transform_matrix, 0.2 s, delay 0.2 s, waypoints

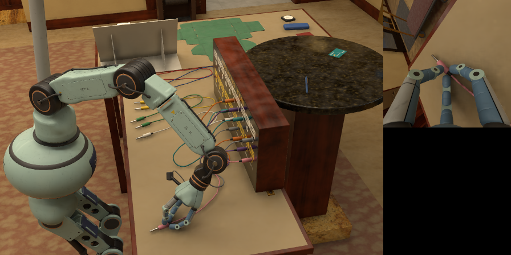R 306 -430 17, -64 -18 -74, 72 19 -67, 14, tips 0 -16 147, 14 6 146, -14 6 146. Base. Camera 242 -1416 1085, 12 80 -58, 98 -18 -4
matrix: -0.266 0.719 -0.643 0.306 0.964 0.194 -0.181 -0.430 -0.005 -0.668 -0.745 0.017; gripper: 0.014; thumb: 0.000 -0.016 0.147; index: 0.014 0.006 0.146; middle: -0.014 0.006 0.146
base: 0.000 0.000 0.000

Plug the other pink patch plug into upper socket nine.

matrix: -0.266 0.719 -0.642 0.306 0.964 0.195 -0.181 -0.430 -0.005 -0.667 -0.745 0.012; gripper: 0.016; index: 0.013 0.010 0.147; middle: -0.013 0.010 0.147
